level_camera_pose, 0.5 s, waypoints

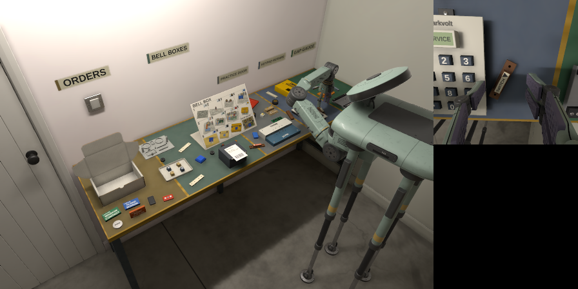R 676 1157 1752, 0 100 0, 81 0 59, 66. Base. Camera 1221, -1 65 76, 100 2 0
R669789688500600500581500559066 B500500500

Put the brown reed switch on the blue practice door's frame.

R668789686500600500525500597063
